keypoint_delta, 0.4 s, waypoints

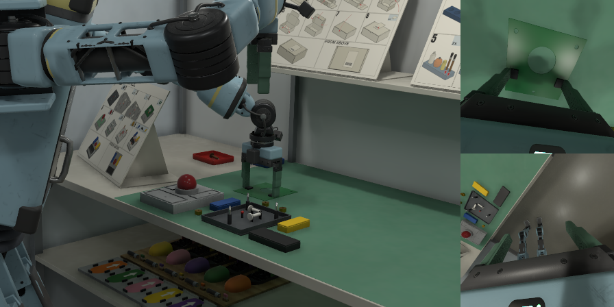R 55 189 1355, 0 100 0, 13 0 -99, 110. L 96 566 1963, 0 100 1, 69 1 -73, 103. Base. Camera 1362, 0 23 97, 100 -2 0

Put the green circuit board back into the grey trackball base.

R500501501500500499500499499 L499480499496499501503500494 B500500500
